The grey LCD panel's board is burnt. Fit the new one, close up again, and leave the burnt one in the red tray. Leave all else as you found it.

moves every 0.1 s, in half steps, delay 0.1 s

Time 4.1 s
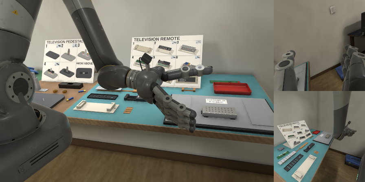C525 R536558359588509453454539421152t500408676i530590678m500590678r470590678e438461400

hold
B505500498
B517500491
B531500483
B544499477
B551499472
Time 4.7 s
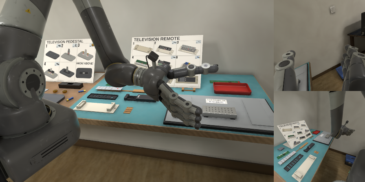C525 R542558363586509450451539422152t500408676i530590678m500590678r470590678e444461405

B553499472
R501500498 B550499474
B541499478
B527499485
R496498499 B512500494
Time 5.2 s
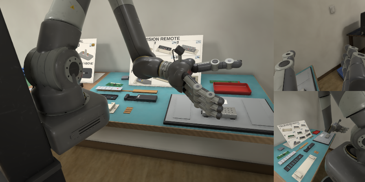C525 R560558371581509442443539427152t500408676i530590678m500590678r470590678e467461423

R496498499
hold
hold
hold
hold
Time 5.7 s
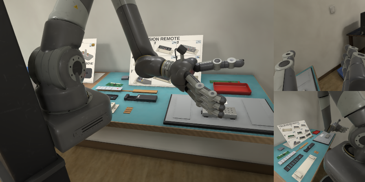C525 R561558371581509442443539428152t500408676i530590678m500590678r470590678e470461425

R502502511515496505500t500503500i500497500m500497500r500497500
R508506526529492513500t500511500i500489500m500489500r500489500
R507504528533490516500t500511500i500489500m500489500r500489500
R508504531534490517500t500510499i500490499m500490499r500490499
R508506531534488517500t500508499i500490499m500490499r500490499
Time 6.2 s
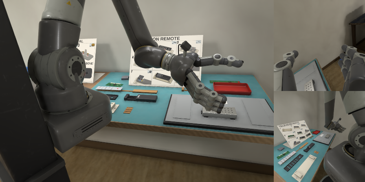C525 R562560377582528450443548433137t500418677i530579679m500579679r470579679e466452412

R509506529534486518500t500507500i500489500m500489500r500489500
R509508533533486520500t500506500i500488500m500488500r500488500
R511508536531484520500t500507500i500488500m500488500r500488500
R511510534529482521500t500508499i500488500m500488500r500488500
R511514534525480524500t500508499i500488500m500488500r500488500
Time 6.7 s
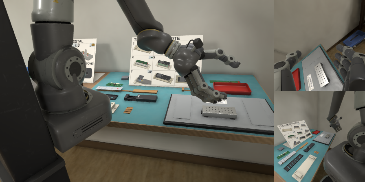C525 R565563387580554473442557442109t500429676i530561678m500561678r470561678e459443390

R512516536522476527500t500509499i500495500m500495500r500495500
R512518538520476528500t500510500i500495500m500495500r500495500
R513520534516474527500t500511500
R514522533511472527500t500501500i500498500m500498500r500498500
R511524529505474527500t500507500i500494500m500494500r500494500
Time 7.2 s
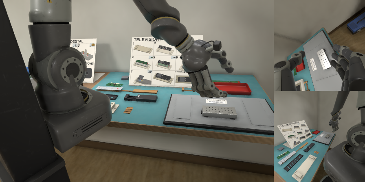C525 R568568397566575501441553439086t500442676i530551678m500551678r470551678e459441382

R510522527502476524500t500504500i500499500m500499500r500499500
R510524527499476525500t500505500
R512528521497474526500t500503500r500502500
R511530523494472528500e545530559
R508530520492472527500e549534558
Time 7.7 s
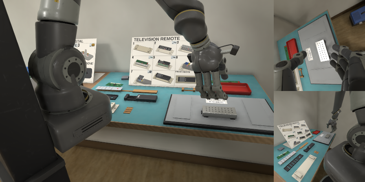C525 R570577406541590514447536423080t500447676i530550678m500550678r470550678e469448399

R507532517491472526500e551536552
R506532513488474528500e553538547
R507534511486474527500e553542542
R505534510484474526500
R504532506483476524500
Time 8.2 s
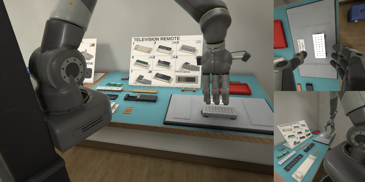C525 R571586409513599509462513408079t500447676i530550678m500550678r470550678e483459412

R505528504484476522500
R503522503488482517500
hold
R500502500499498502500
R498498499500500500500
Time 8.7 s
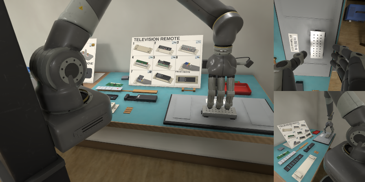C525 R572591410500600500474500404079t500447676i530550678m500550678r470550678e490466418

R500500500
hold
hold
R511514506
R520530509500502500500
R519546507
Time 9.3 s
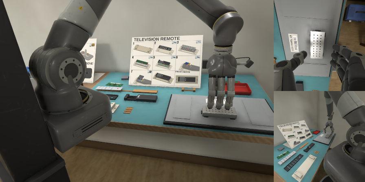C525 R572592410500600500473500404079t500447676i530550678m500550678r470550678e491467418

R509554503500502500500
R502546501
R500534500
R500518500
hold
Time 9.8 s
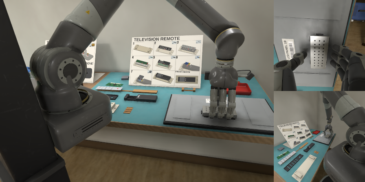C525 R575605411500600500472500404079t500447676i530550678m500550678r470550678e498475421

hold
hold
Rt500505500i500495500m500495500r500495500
hold
Rt500505500i500495500m500495500r500495500
Rt500505500i500495500m500495500r500495500
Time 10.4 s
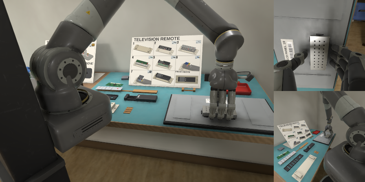C525 R575605411500600500472500404073t500450676i530547678m500547678r470547678e498475421

Rt500505500i500495500m500495500r500495500
Rt500505500i500495500m500495500r500495500
Rt500505500i500495500m500495500r500495500
Rt500505500i500495500m500495500r500495500
Rt500505500i500495500m500495500r500495500
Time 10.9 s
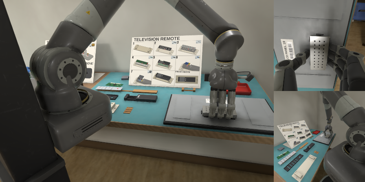C525 R575605411500600500472500404060t500456676i530540678m500540678r470540678e498475421

Rt500500499i500495500m500495500r500495500
Rt500501500i500499500m500499500r500499500
Rt500507499i500498499m500498499r500498499
Rt500513498i500496499m500496499r500496499
Rt500517497i500493499m500493499r500493499
Rt500515497
Rt500515496i500491498m500491498r500492498
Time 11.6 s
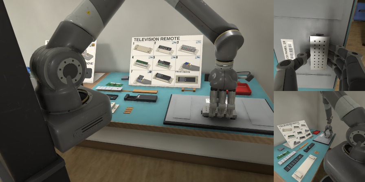C525 R575605411500600500472500404053t500460676i530536678m500536678r470536678e498475421

hold
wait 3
R500484500
R499468502
R503454516
R511454536
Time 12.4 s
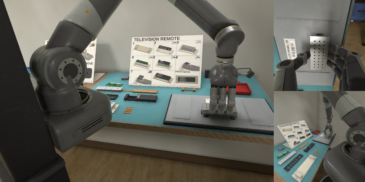C525 R575600412500600500472500404053t500460675i530536678m500536678r470536678e496473421

R520470562
R525488583
R525506585
R523518572
R515532548
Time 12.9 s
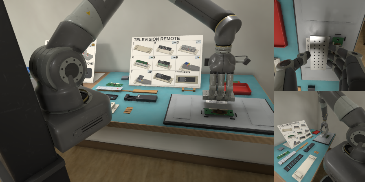C525 R581596433500600499472499404053t500460675i530536678m500536678r470536678e496479427

R506542525
R501536509
R502524501
R501512498
hold
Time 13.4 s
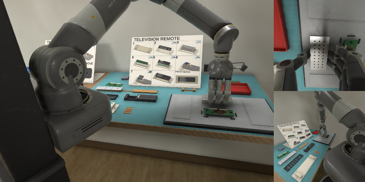C525 R582605436500600500472500404053t500460675i530536678m500536678r470536678e498484430

R500500500
hold
Rt500512498i500494499m500494499r500494499
Rt500504500i500498500m500498500r500498500
Rt500499500i500501500m500501500r500501500
Rt500498500i500502500m500502500r500502500
Rt500497500i500503500m500503500r500503500
Rt500497500i500503500m500503500r500504500
Ri500503500m500503500r500503500
Rt500499500i500503500m500503500r500503500
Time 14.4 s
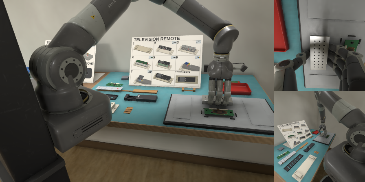C525 R582605436500600500472500404059t500456676i530539678m500539678r470539678e498484430

R500496500
R500482500i500502500m500502500
R499466496
R492460476503500499500
R484462450
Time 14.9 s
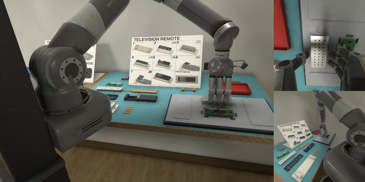C525 R582601436500600500472500404063t500455676i530542678m500542678r470542678e497482429

R479474429504500499500
R477490422
R478500426502500501500
R481504440502500501500
R486508455503500499500
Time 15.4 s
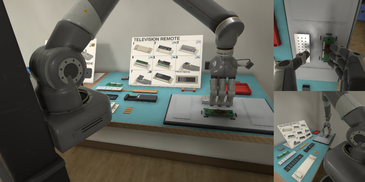C525 R577595418501600503472504404063t500455676i530542678m500542678r470542678e494471420

R492510469
R495508485
hold
hold
hold
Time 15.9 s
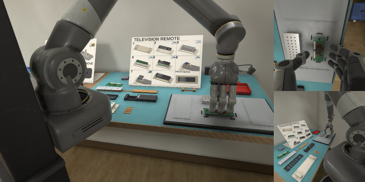C525 R575597411502600505472505404063t500455676i530542678m500542678r470542678e495469417

hold
R500502500t500508500i500492500m500492500r500492500
R502506501t500512500i500488500m500488500r500488500
R502508501t500512500i500488500m500488500r500488500
R500508500t500512500i500489500m500489500r500489500
R500508500t500504499i500498500m500498500r500499500
R500508500t500503500i500498500m500498500r500498500
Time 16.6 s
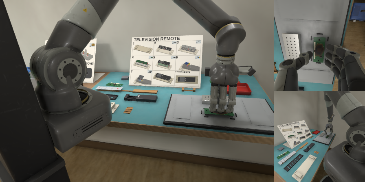C525 R575599411502600504472505404038t500468676i530529678m500529678r470529678e495470418

R500508500t500503500i500498500m500498500r500498500
R499508502t500508498i500495499m500495499r500495499
R499508502t500501500i500499500m500499500r500499500
R500508500t500506498i500497499m500497499r500497499
R500508500t500498501i500501500m500501500r500501500
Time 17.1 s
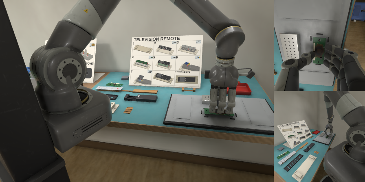C525 R575601411502600504472505404028t500474675i530525678m500525678r470525678e496472418

R500506500t500502500i500499500m500499500r500499500
R500506500t500498501i500500501m500500501r500500501
R498508499
hold
hold
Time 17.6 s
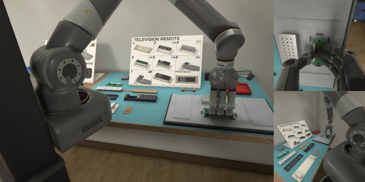C525 R575603411502600505472505404027t500474675i530525678m500525678r470525678e497473419

hold
Rt500504501i500494500m500494500r500495500
R502498501
Rt500505500i500494500m500494500r500495500
R500500500t500506500i500494500m500494500r500494500
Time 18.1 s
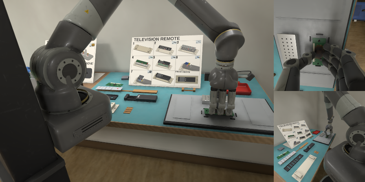C525 R575603411502600505472505404020t500477676i530520679m500520679r470521678e497472419

Rt500506500i500499500m500499500r500494500
Rt500501499i500498499m500498499r500499499
Rt500504498i500496498m500496498r500498498
Rt500507497i500495498m500495498r500496498
Rt500508497i500494498m500494498r500495498
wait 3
R499498502
R499496502
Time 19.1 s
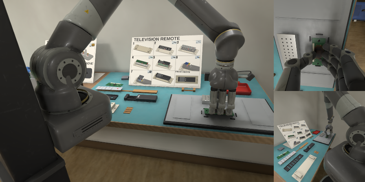C525 R575603411502600504472505404017t500478676i530519679m500519679r470519678e497473419

R500494500
R500490500
R501484503
R506472508502500494500
R508462518505500485500
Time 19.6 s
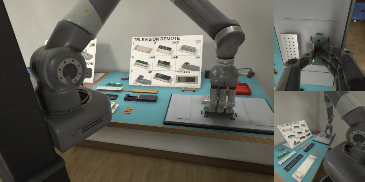C525 R575600411502600505472505404017t500478676i530519679m500519678r470519678e496471418

R518462534509500476500
R527470548511500470500
R534482559512500466500
R536488564512502466500
R541492570511502468500
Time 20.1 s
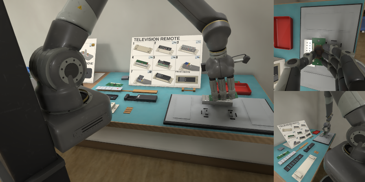C525 R583592424528595514475522405017t500478676i530519679m500519678r470519678e488464416

R547496581511500470500
R552500585509500482500
R557500589508500494500
R559502591507498511500
R556502586503496522500
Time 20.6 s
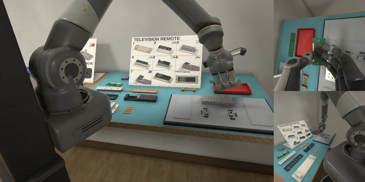C525 R597591447541588522479533408017t500478676i530519679m500519678r470519678e490468421

R550504573501496526500
R542506560501498526500
R537508551502498524500
R532514546503496522500
R529520542503496520500
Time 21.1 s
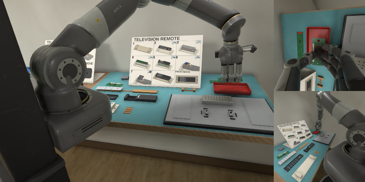C525 R608593466518596523474527407017t500478676i530518678m500518678r470519678e504489428

R523522530503498516500
R515524518502498511500
R507516509
hold
R499500502503500499500
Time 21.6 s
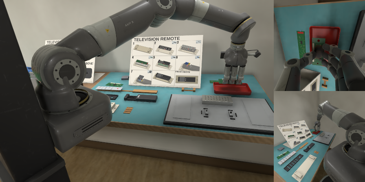C525 R613599472507597524473525407016t500478676i530518678m500518678r470519678e517507425

hold
R500500500
hold
hold
R499510496
R500522494
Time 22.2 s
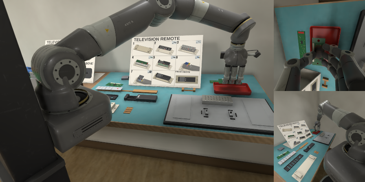C525 R612599472507597525473526407016t500478676i530518678m500517678r470519678e517506425

R501528496
R500528500
R500524500
R500516500
R500508500
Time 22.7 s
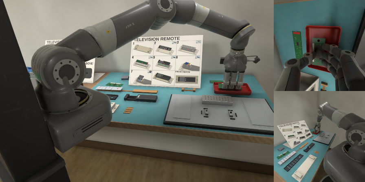C525 R613606471507597525473525407016t500478676i530518678m500517678r470519678e518510425

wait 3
Rt500507497i500496498m500497499r500496499
Rt500502498i500501499m500502499r500501499
Rt500496500i500506500m500507500r500505500
Rt500493500i500507500m500508500r500507500
Ri500507500m500507500r500506500
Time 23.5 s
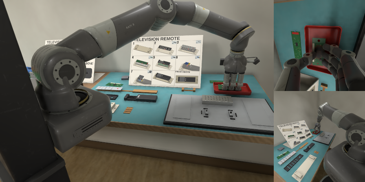C525 R613607471507597525473526407018t500478675i530520678m500520678r470521678e518510426

Ri500503500r500503500
Ri500502500
hold
Ri500502500m500501501
hold
R501490498
R501472498
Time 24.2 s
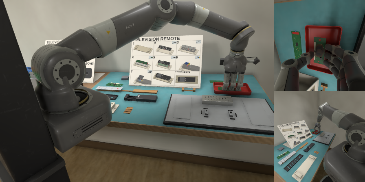C525 R613606471507597524473525407031t500471676i530526678m500526678r470526678e518510426

R488454498
R466442494497502497500i500499500
R442446490494502494500
R422462487494502494500
R412478483496502494500e418412515
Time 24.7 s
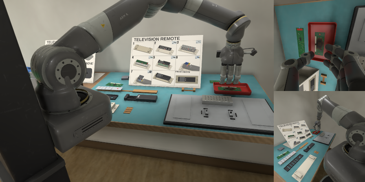C525 R606595470510597523473525407032t500471676i530526678m500526678r470526678e509496428

R402486482496502492500e412414509
R395492479495504490500e407420505
R390496482497504490500e409428499
R390500482498504493500
R392500482500504494500
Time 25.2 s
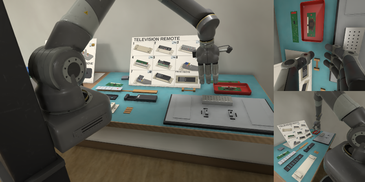C525 R578591464519596521472525407032t500471676i530526678m500526678r470526678e484472430

R393500485502502494500
R391500489503502497500
R392502493503502499500
R391502497504502499500
R391500501506502502500
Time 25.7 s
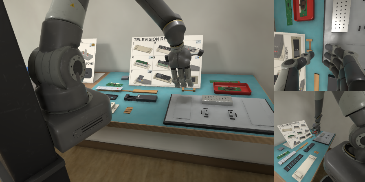C525 R548591460525594523471530409032t500471676i530526678m500526678r470526678e464457421

R392500504504502506500
R394502511504502508500
R396502518504502508500
R396500524503502510500
R399500532500502513500
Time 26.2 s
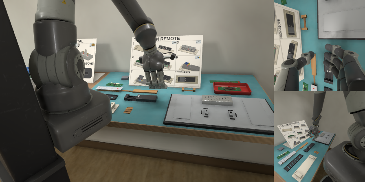C525 R518591462522594527468533411032t500471676i530526678m500526678r470526678e451449410

R403500540500500513500
R404502548498500512500
R408500556495502513500
R413498564493502512500
R417500570492502512500
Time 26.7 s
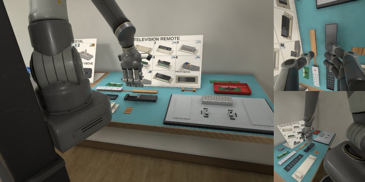C525 R490591474512596526463528412032t500471676i530526678m500526678r470526678e437449411

R424500577492502512500
R430502581490502509500
R435506587487502508500
R438510588487502506500
R447516589488500504500
